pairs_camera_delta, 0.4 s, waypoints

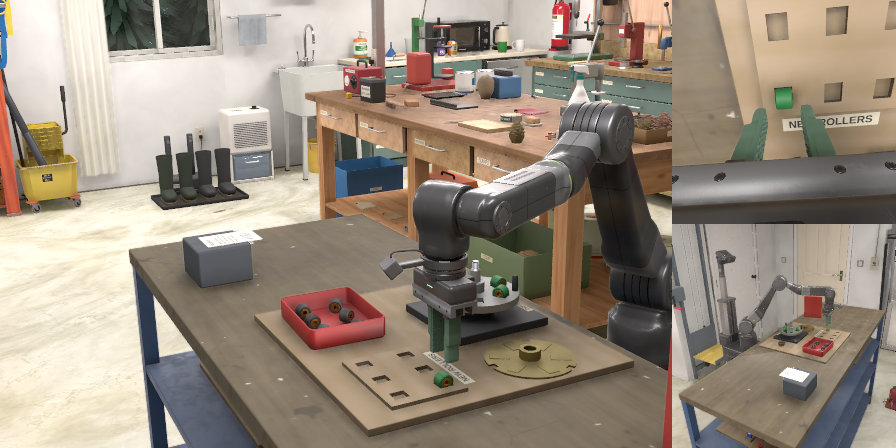R 165 191 1312, 3 96 27, -41 -24 88, 33. Base. Camera 1705, -3 -96 -27

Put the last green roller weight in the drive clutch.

position x=+1 y=+39 z=+11 rotation rx=+0.1 ry=+0.5 rz=+0.1 | base forward=+0 left=+0 turn_left=+0.0
